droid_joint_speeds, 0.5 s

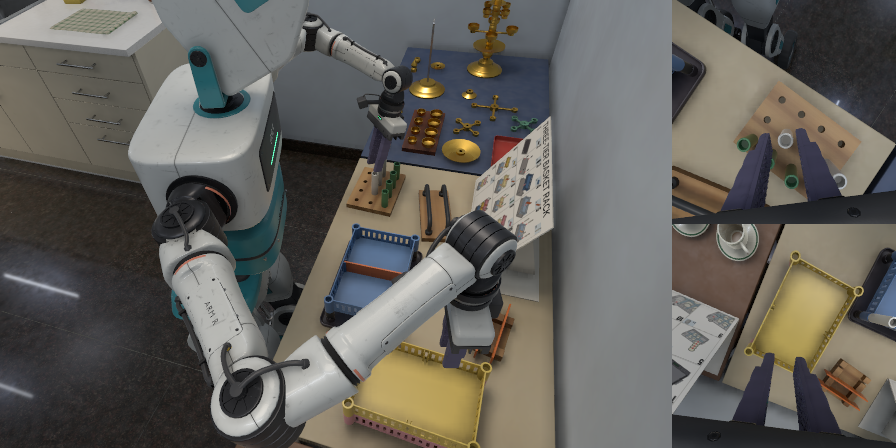R joints 98 64 -80 98 -84 106 -145, 450 -360 320, 0 1 -100, 0 100 1, 24. L joints 79 70 -92 109 95 -86 64, 356 328 135, -22 -11 -97, -44 90 0, 30. Torso joints 381. Base. Camera 316 -692 969, -6 68 -73, 100 3 -5

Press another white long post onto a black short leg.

[0.00, 0.00, 0.00, 0.00, 0.00, 0.00, 0.00, 0.82, -0.11, -0.07, -0.18, -0.10, -0.11, 0.26, -0.05, 0.77, -0.001, 0.000, 0.000, 0.000]
